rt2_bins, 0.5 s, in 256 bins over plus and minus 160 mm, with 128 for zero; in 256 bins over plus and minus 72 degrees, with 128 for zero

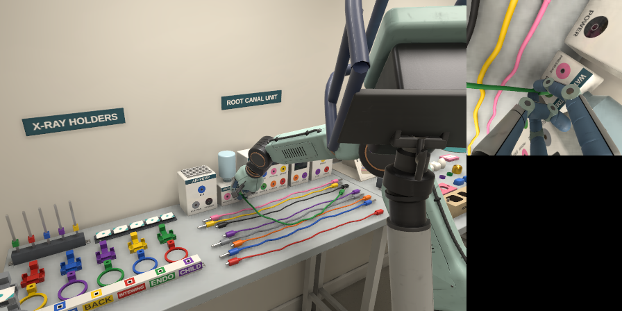R 642 114 45, 60 -2 -80, 80 1 60, 27, tips 0 28 101, 10 -16 139, -9 -16 139. Base. Camera -197 584 553, 83 -44 -36, -47 -88 -2

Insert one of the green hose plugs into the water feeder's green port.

0 128 128 128 129 128 128 230 128 128 127 131 123 128 125 123 127 128 128 128
